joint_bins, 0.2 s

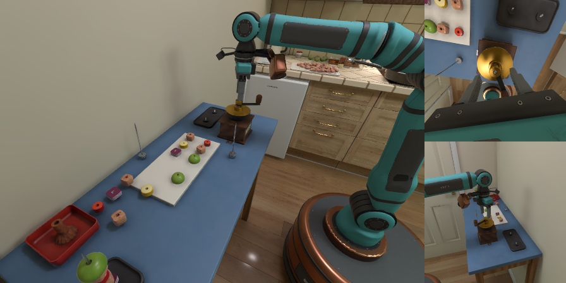R joints 0 5 83 0 93 163, 701 0 192, -1 0 -100, 29 -96 0, 63. Camera 572 711 475, 25 -77 -59, -94 -33 3

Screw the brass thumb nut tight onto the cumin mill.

128 130 114 128 140 128 161
